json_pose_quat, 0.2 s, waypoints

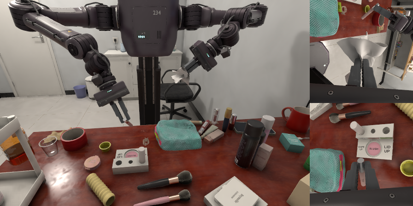R 487 -118 133, 39 40 -83, 18 -92 -36, 12. L 365 117 259, 0 -76 -65, -1 -65 76, 3. Base. Camera 960 -52 428, -89 8 -45, 9 100 -1
{"right": {"position": [0.487, -0.118, 0.133], "rotation": [0.201, -0.954, -0.046, -0.216], "gripper": 0.012}, "left": {"position": [0.365, 0.117, 0.259], "rotation": [0.421, 0.907, -0.003, -0.001], "gripper": 0.003}, "base": [0.000, 0.000, 0.000]}

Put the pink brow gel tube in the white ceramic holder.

{"right": {"position": [0.502, -0.083, 0.149], "rotation": [0.174, -0.916, -0.075, -0.354], "gripper": 0.000}, "left": {"position": [0.365, 0.117, 0.260], "gripper": 0.006}}
